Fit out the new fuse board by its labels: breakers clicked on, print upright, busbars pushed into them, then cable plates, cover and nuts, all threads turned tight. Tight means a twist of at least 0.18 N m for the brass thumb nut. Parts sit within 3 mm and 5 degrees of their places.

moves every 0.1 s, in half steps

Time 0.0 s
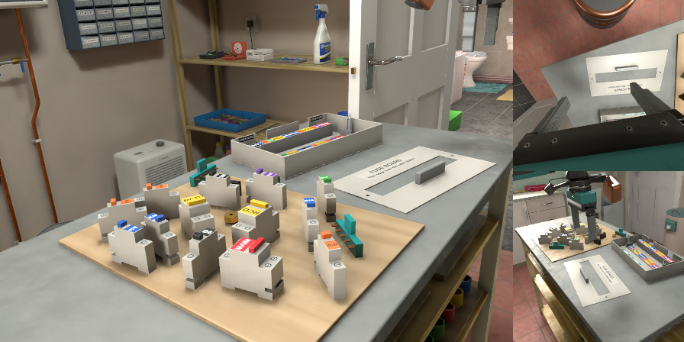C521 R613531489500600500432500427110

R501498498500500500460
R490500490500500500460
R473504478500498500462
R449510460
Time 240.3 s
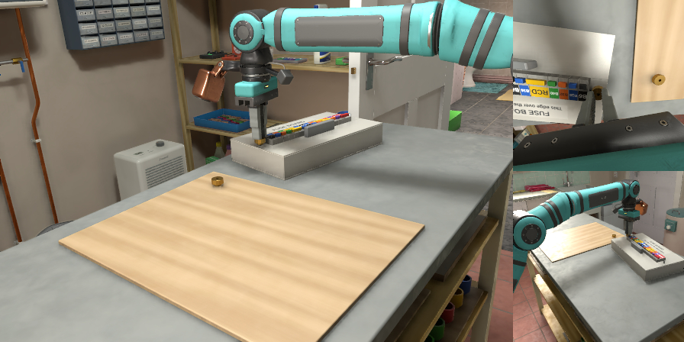C521 R500575502500600500440500420013

R504504500500630500500
R503504499500630500500
R503504499501630498500
R503504499499630497500
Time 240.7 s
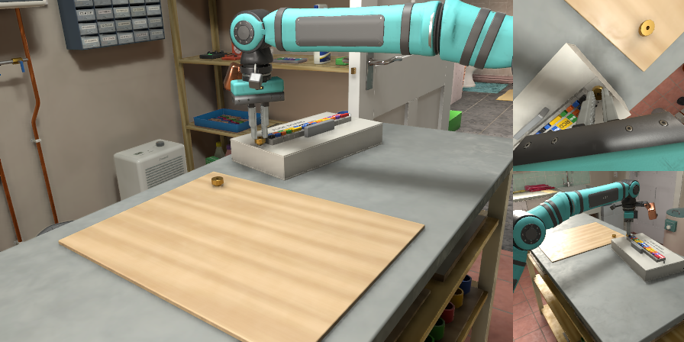C521 R500575502500600500401500490014

R503504499498630499500
R503504499500630500500
R503504499500630500500
R503502499500630500500
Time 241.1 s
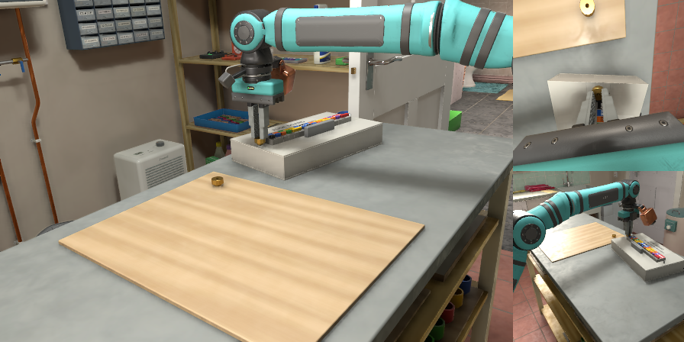C521 R500575502500600500425500566014

R503502499498630499500
R503502499498630499500
R503502499498630499500
R503502499500622500500
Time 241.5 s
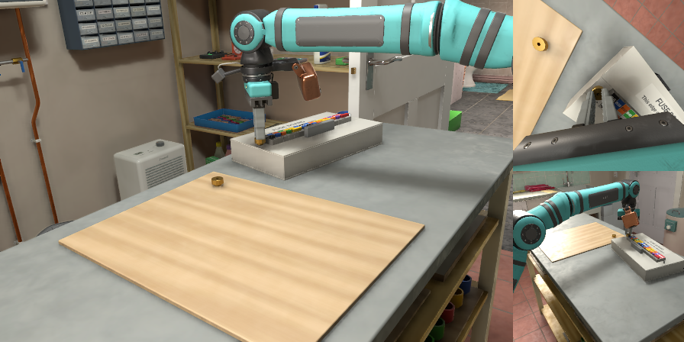C521 R500575502500600500497500600014

R503502499500584500500
R501502498500542500500
hold
hold
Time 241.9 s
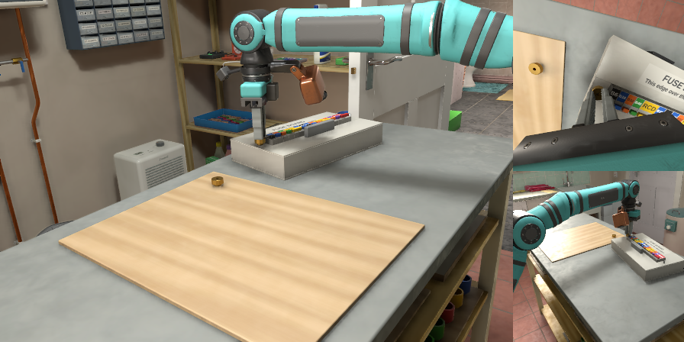C521 R500575502500600500525500597013

hold
R503494499
R503486499500492500500
R503484499500454500500
R503488499500410500500
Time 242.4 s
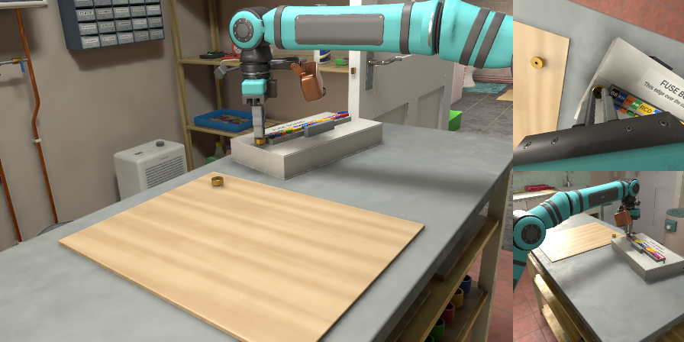C521 R500574502500600500508500600014

R502494501499382502500
R502498501500372500500
R503496499500372500500
R503496499500370500500
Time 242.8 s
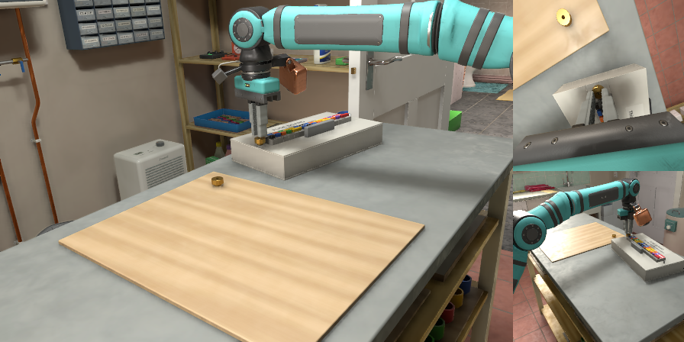C521 R500574502500600500434501575014

R503496499500372500500
R504498500499372502500
R503498499499372502500
R504496500501370503500
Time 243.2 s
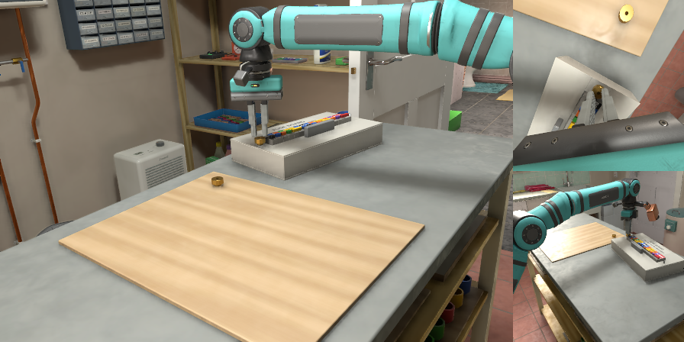C521 R500574502501600499401501513014

R502496501501370503500
R503496499502372501500
R503496499500372500500
R503498499500372500500
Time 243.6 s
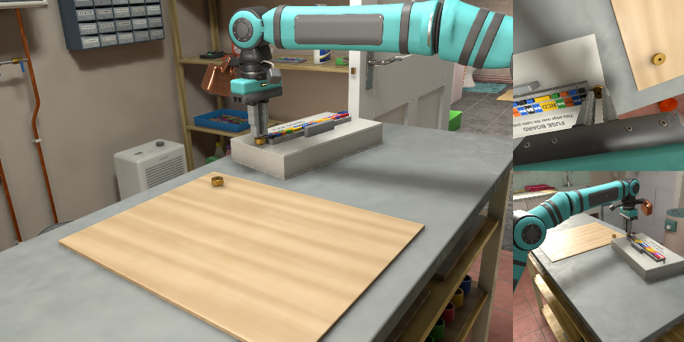C521 R500574502501600500430500428014

R503496502499372502500
R503498502499372502500
R504496500499372502500
R503496499500370500500
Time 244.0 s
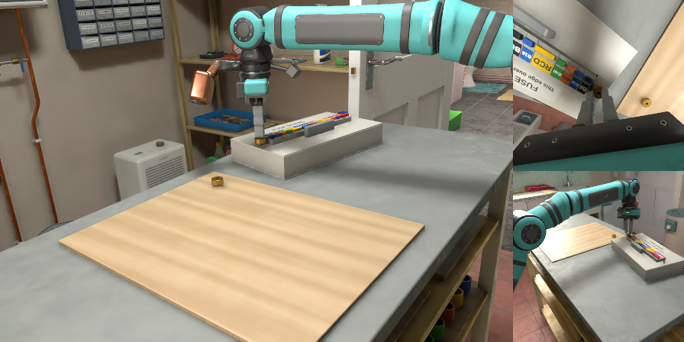C521 R500574502500600500505500400014

R503496499500370500500
R502498501500372500500
R502498501500372500500
R502496501498372499500
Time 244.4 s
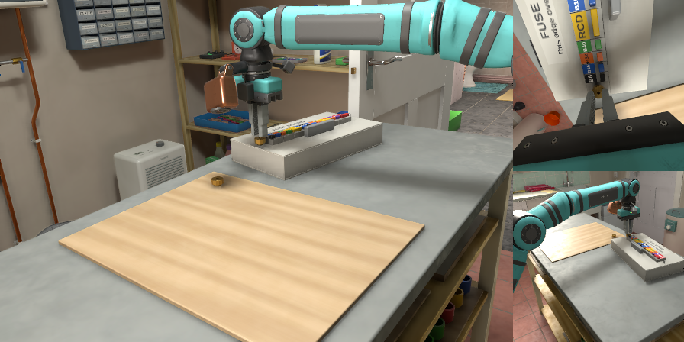C521 R500574502500600500577500436014

R503496499498372499500
R503498499498372499500
R503498499500372500500
R503496499500370500500
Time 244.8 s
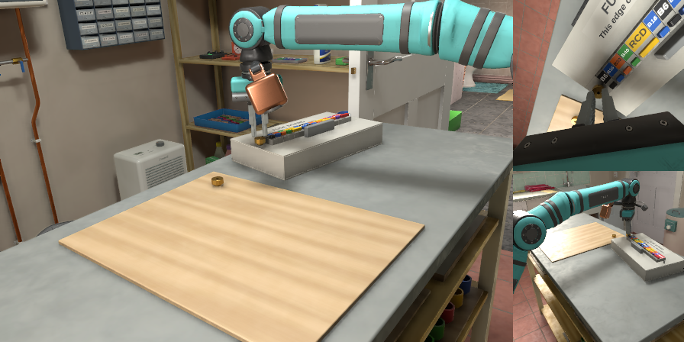C521 R500574502500600500599500512014

R503496499500370500500
R503498499500378500500
R502506501500418500500
R502514501500468500500
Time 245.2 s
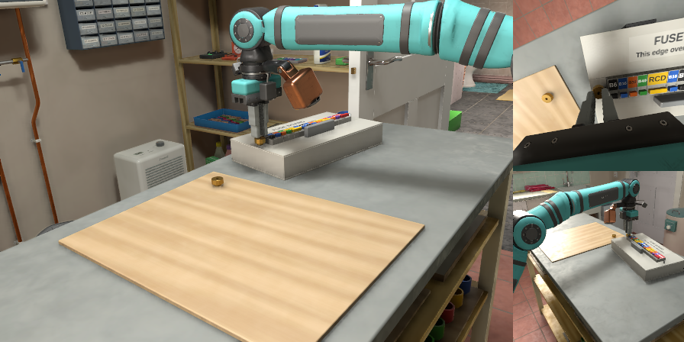C521 R500575502500600500571500571014

R503514499500536500500
R504506500500588500500
R504504500500620500500
R503504499498630499500
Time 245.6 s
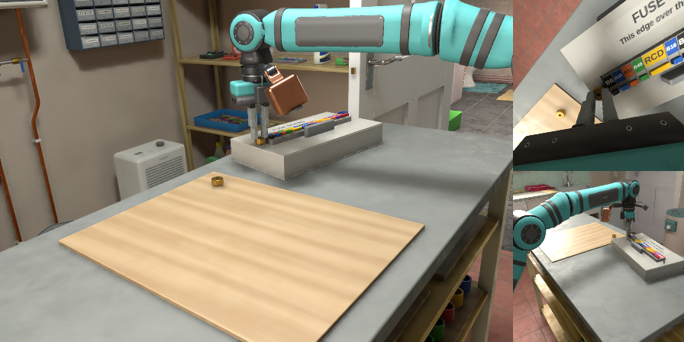C521 R500575502500600500597500526014

R503504499498632499500
R503504499500632500500
R503504499500632500500
R503504499500632500500
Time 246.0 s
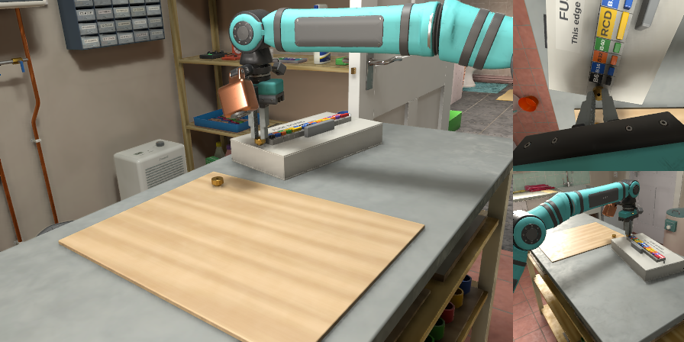C521 R500575502500600500589500455014

R503504499499630502500
R503504499499630502500
R503504499500630500500
R503504499500632500500
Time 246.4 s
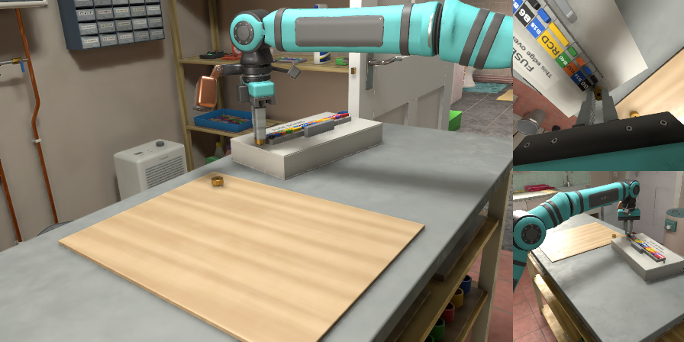C521 R500575502500600500528500404014

R503504499500632500500
R501504498500632500500
R501504498500630500500
R501504498500630500500
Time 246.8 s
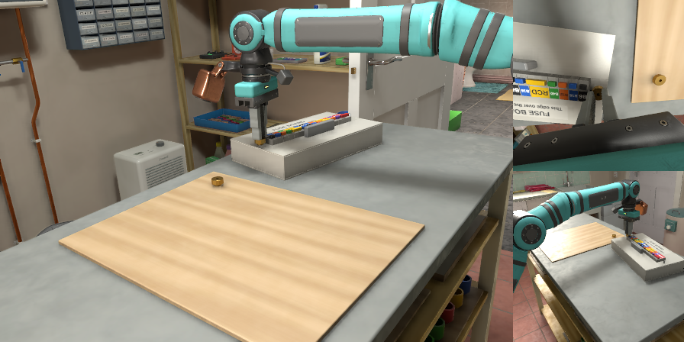C521 R500575502500600500440500420014

R503504499500630500500
R503504499500630500500
R503504499500630500500
R503504499500632500500
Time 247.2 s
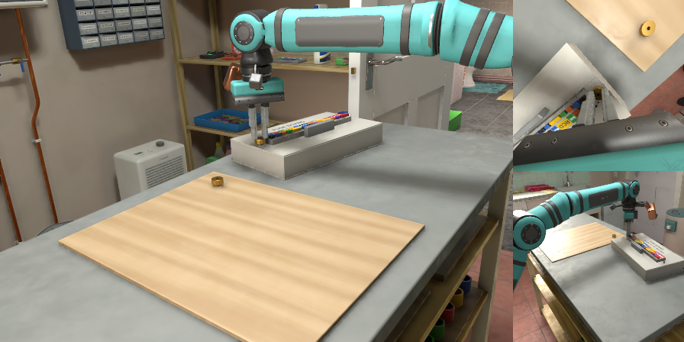C521 R500576502500600500401500489014

R503504499500632500500
R503504499500632500500
R503504499498630499500
R503504499498630499500
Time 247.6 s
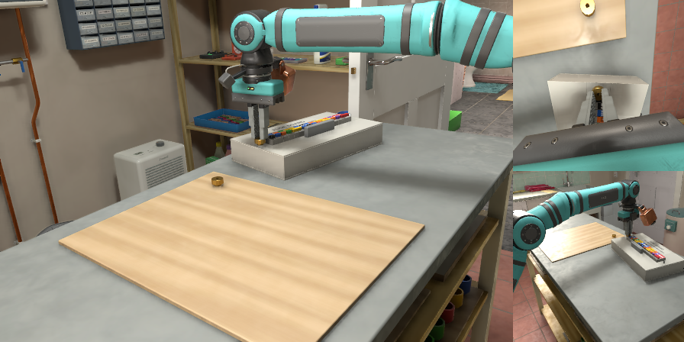C521 R500576502500600500425500566014

R503504499498630499500
R503502499500630500500
R503502499500630500500
R503502499498624499500
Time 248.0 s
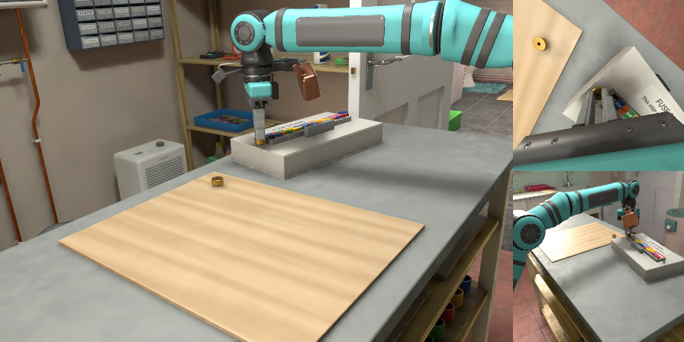C521 R500576502500600500486500599014

R503502499498586499500
R503502499498542499500
R503502499500512500500
hold
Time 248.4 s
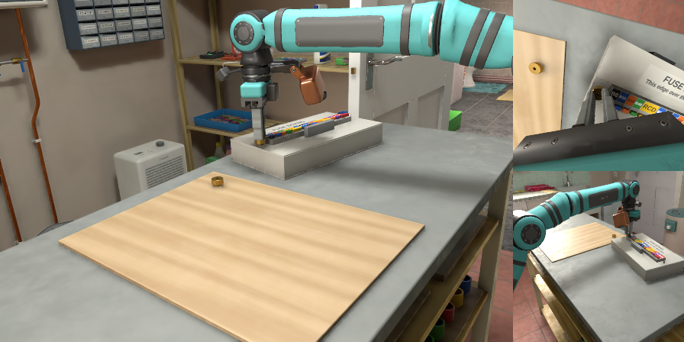C521 R500576502500600500524500597014

hold
R503494499
R503486499500494500500
R503484499500456500500
R503488499500412500500
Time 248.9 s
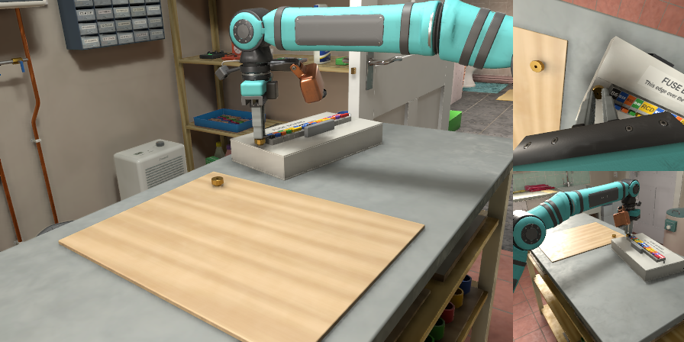C521 R500574502500600500516500599014

R502494501500380500500
R502498501500372500500
R503496499500370500500
R503496499500372500500
